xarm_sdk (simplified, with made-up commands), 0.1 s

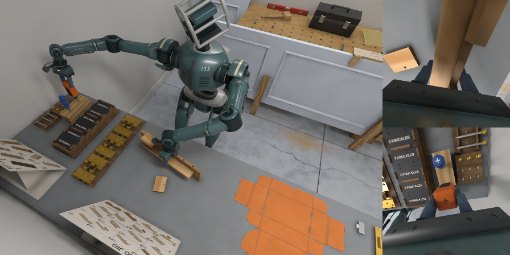R 419 -704 217, 19 2 -98, 8 -100 0, 42. L 496 52 60, 2 0 -100, -99 17 -2, 58. Base. Camera 930 384 1067, -54 -26 -80, -46 89 2
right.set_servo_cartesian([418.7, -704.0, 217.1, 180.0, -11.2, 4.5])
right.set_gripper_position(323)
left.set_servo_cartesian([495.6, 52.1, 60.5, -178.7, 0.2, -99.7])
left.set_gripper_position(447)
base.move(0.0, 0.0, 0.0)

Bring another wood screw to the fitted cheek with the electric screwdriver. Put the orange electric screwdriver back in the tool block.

right.set_servo_cartesian([419.1, -702.5, 205.9, 179.7, -11.6, 4.6])
right.set_gripper_position(509)
left.set_servo_cartesian([494.9, 52.0, 56.9, -178.0, 0.5, -99.7])
left.set_gripper_position(141)
base.move(0.1, -0.2, 0.0)
